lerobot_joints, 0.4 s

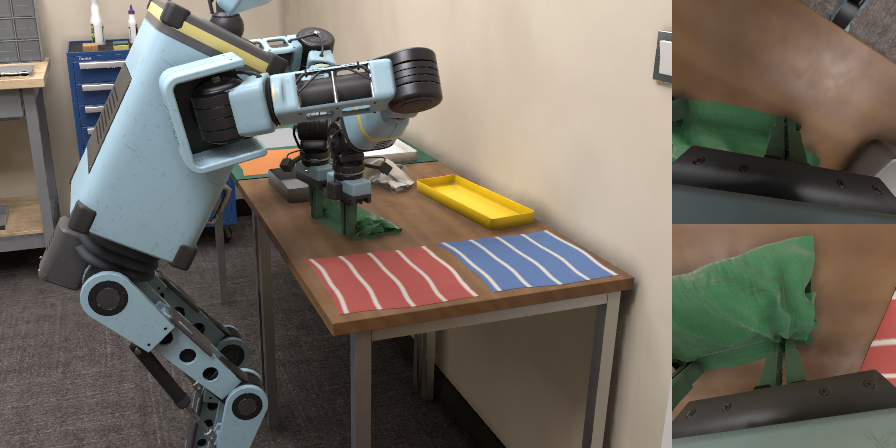R joints 131 22 -123 126 -97 60 -90, 352 -86 794, -1 0 -100, 22 -97 0, 7. L joints 125 16 -117 127 -102 66 -55, 318 46 793, 1 -1 -100, -22 98 -1, 2. Torso joints 378. Base. Camera -146 -1612 1381, 28 90 -34, 95 -30 -1
{"right_j1.pos": 130.7, "right_j2.pos": 21.7, "right_j3.pos": -123.0, "right_j4.pos": 125.6, "right_j5.pos": -97.5, "right_j6.pos": 60.3, "right_j7.pos": -90.2, "right_grip.pos": 6, "left_j1.pos": 125.0, "left_j2.pos": 15.9, "left_j3.pos": -116.8, "left_j4.pos": 127.3, "left_j5.pos": -101.7, "left_j6.pos": 66.3, "left_j7.pos": -54.7, "left_grip.pos": 2, "t1.pos": 377.9, "forward.pos": 0.0, "left.pos": 0.0, "turn_left.pos": 0.0}

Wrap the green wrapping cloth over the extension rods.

{"right_j1.pos": 130.7, "right_j2.pos": 21.0, "right_j3.pos": -123.1, "right_j4.pos": 125.6, "right_j5.pos": -97.9, "right_j6.pos": 60.8, "right_j7.pos": -89.3, "right_grip.pos": 1, "left_j1.pos": 125.0, "left_j2.pos": 15.9, "left_j3.pos": -116.9, "left_j4.pos": 127.0, "left_j5.pos": -101.2, "left_j6.pos": 66.5, "left_j7.pos": -55.2, "left_grip.pos": 5, "t1.pos": 377.7, "forward.pos": 0.0, "left.pos": 0.0, "turn_left.pos": 0.0}
